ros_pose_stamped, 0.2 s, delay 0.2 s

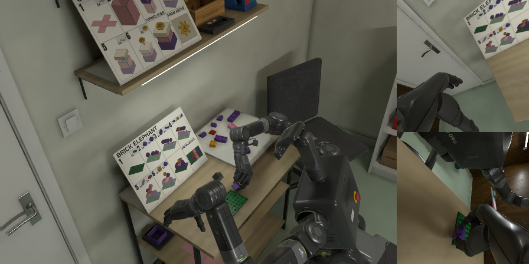R 463 -2 819, 28 40 -87, -82 58 0, 14, tips 15 27 124, 16 67 125, 7 44 66, -10 41 58, -21 40 53. L 500 411 1015, 0 0 -100, -100 0 0, 96, tips 15 12 123, 21 -106 124, 4 -106 125, -13 -107 122, -28 -104 102. Base. Camera 77 1090 2001, 36 -71 -61, -91 -41 -7
right_pose: {position: {x: 0.4633, y: -0.0025, z: 0.8187}, orientation: {x: -0.445, y: 0.859, z: 0.118, w: 0.225}}
right_gripper: {position: 0.0137}
right_thumb: {thumb_x: 0.0152, thumb_y: 0.0269, thumb_z: 0.1239}
right_index: {index_x: 0.0158, index_y: 0.0674, index_z: 0.1252}
right_middle: {middle_x: 0.0068, middle_y: 0.0437, middle_z: 0.0658}
right_ring: {ring_x: -0.0100, ring_y: 0.0412, ring_z: 0.0581}
right_little: {little_x: -0.0214, little_y: 0.0400, little_z: 0.0527}
left_pose: {position: {x: 0.4998, y: 0.4115, z: 1.0151}, orientation: {x: 0.707, y: -0.707, z: -0.001, w: 0.001}}
left_gripper: {position: 0.0960}
left_thumb: {thumb_x: 0.0150, thumb_y: 0.0120, thumb_z: 0.1231}
left_index: {index_x: 0.0211, index_y: -0.1057, index_z: 0.1242}
left_middle: {middle_x: 0.0040, middle_y: -0.1062, middle_z: 0.1253}
left_ring: {ring_x: -0.0126, ring_y: -0.1069, ring_z: 0.1215}
left_little: {little_x: -0.0281, little_y: -0.1044, little_z: 0.1022}
base: {forward: 0.0000, left: 0.0000, turn_left: 0.000}

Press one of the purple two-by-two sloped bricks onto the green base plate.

right_pose: {position: {x: 0.4628, y: -0.0006, z: 0.8412}, orientation: {x: -0.275, y: 0.936, z: 0.060, w: 0.211}}
right_gripper: {position: 0.0000}
right_thumb: {thumb_x: 0.0180, thumb_y: 0.0512, thumb_z: 0.1160}
right_index: {index_x: 0.0187, index_y: 0.0449, index_z: 0.1176}
right_middle: {middle_x: 0.0068, middle_y: 0.0448, middle_z: 0.0628}
right_ring: {ring_x: -0.0101, ring_y: 0.0415, ring_z: 0.0565}
right_little: {little_x: -0.0212, little_y: 0.0405, little_z: 0.0518}
left_pose: {position: {x: 0.4997, y: 0.4114, z: 1.0152}, orientation: {x: 0.707, y: -0.707, z: -0.002, w: 0.000}}
base: {forward: -0.0002, left: 0.0001, turn_left: 0.000}
